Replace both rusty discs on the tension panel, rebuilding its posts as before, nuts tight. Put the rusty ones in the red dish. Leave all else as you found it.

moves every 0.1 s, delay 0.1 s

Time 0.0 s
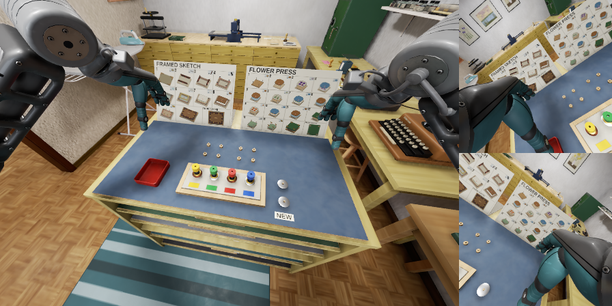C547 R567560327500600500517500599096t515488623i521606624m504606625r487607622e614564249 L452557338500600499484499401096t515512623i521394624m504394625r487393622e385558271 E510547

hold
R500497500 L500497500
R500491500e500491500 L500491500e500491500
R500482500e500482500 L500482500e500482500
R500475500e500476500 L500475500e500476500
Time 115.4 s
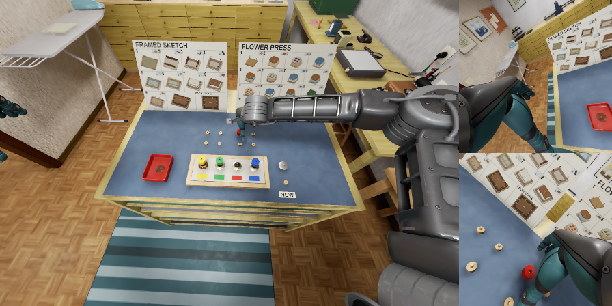C558 R517633360500600500486500599074t515488623i519606624m505547596r490540566e602560302 L401559294501600500540499409096t515512623i521394624m504394625r487393622e382561202 E476558

Rm501551529
Ri502500500m501541509
Rm501522500
hold
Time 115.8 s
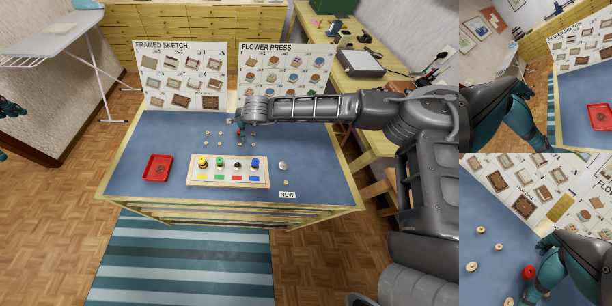C558 R517633360500600500486500599096t515488623i524605625m506603626r490540566e602560302 L401559294501600500540499409096t515512623i521394624m504394625r487393622e382561202 E476558

Rt500504502i500495501m500495500
R500502500t500512502i500488501m500488500
R501504499t500512501i500490500m500488500
R501506499t500512501i500494499m500489500
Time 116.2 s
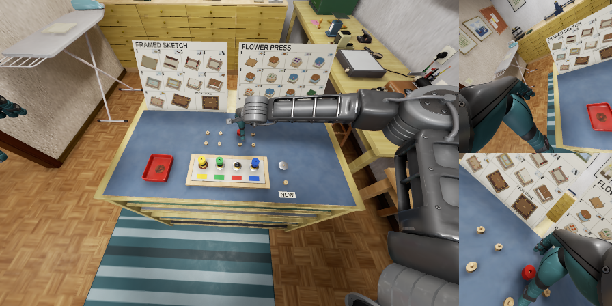C558 R517633360500600500486500599086t515494624i523595627m506596626r490540566e602560302 L401559294501600500540499409096t515512623i521394624m504394625r487393622e382561202 E476558

R500507500t500507500i500493499m500488500
R500507500i500490500m500488500
R500507500t500502498i500490500m500488500
R500506500t500508499i500489500m500489500
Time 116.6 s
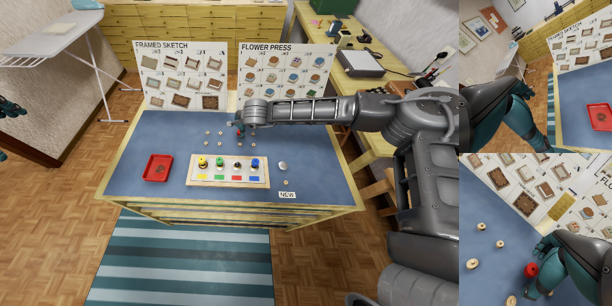C558 R517636360500600500486500599062t515504625i523583626m506580626r490540566e602562302 L401559294501600500540499409096t515512623i521394624m504394625r487393622e382561202 E476558

R500505500t500511500i500489500m500495500
Rt500511500i500495500m500496500e499497500
R500501500t500506500m500499500
Rt500507499i500495499m500494499r500501499
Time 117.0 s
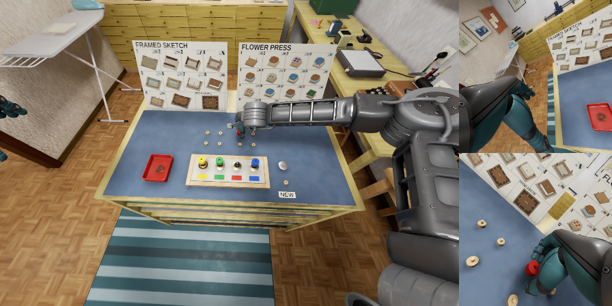C558 R517638360500600500486500599043t515516624i523574626m506573626r490540566e601561302 L401559294501600500540499409096t515512623i521394624m504394625r487393622e382561202 E476558

Rt500502500i500498500m500499500r500501500
Rt500504500i500495500m500496500r500500501
Rt500504500i500496500m500495500
Ri500494500
